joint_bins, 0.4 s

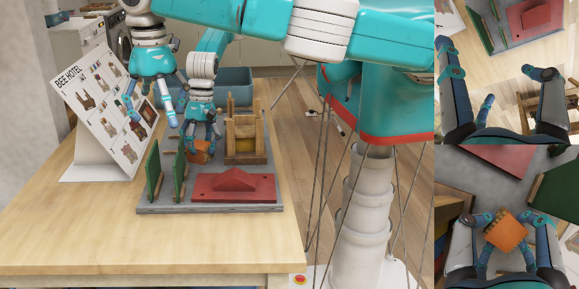R joints 91 20 -85 74 -90 66 -77, 501 41 45, 10 19 -98, 86 -51 -1, 55, tips 0 -34 123, 30 0 123, 0 35 123, -34 0 123. L joints 99 51 -77 63 -78 98 -127, 577 269 244, 0 0 -100, -95 -32 0, 68, tips 0 41 123, 95 0 110, 0 -41 123, -96 0 109. Torso joints 389. Base. Camera 514 966 515, -6 -89 -45, -100 9 -4

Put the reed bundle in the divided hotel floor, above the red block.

129 129 129 129 129 129 128 77 128 133 127 121 128 126 128 122 126 135 128 126 128 128 128 128 128 128 128 139 128 128 128 128 128 128 128 128 128 128 128 128 128 128 128 128
